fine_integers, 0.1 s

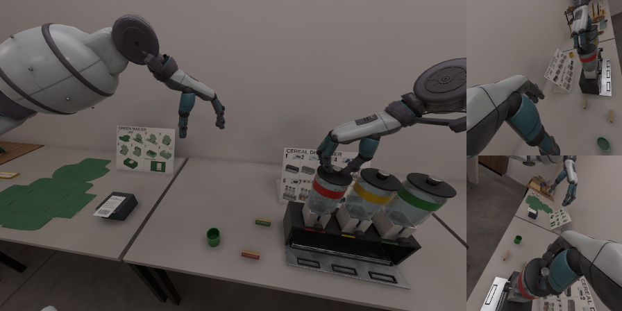R 641 -105 404, -1 0 -100, 5 100 0, 21, tips 22 37 153, 30 78 154, 6 79 155. L 581 305 484, 0 1 -100, -84 54 0, 110, tips 21 7 153, 30 -123 155, 6 -123 155. Base. Camera 195 35 686, 76 33 -56, 39 -92 0
64057,-10518,40377,-730,-31322,-23,2130,2210,3684,15316,3033,7781,15414,569,7926,15483,58082,30451,48356,-15091,27471,146,10955,2126,716,15333,2990,-12265,15468,552,-12292,15451,0,0,0

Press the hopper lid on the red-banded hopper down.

64069,-10504,40374,-728,-31323,-25,4140,2109,2584,15316,3033,9081,15414,569,8926,15483,58066,30460,48381,-15091,27471,145,10962,2134,788,15328,2983,-12225,15464,559,-12229,15447,6,11,0
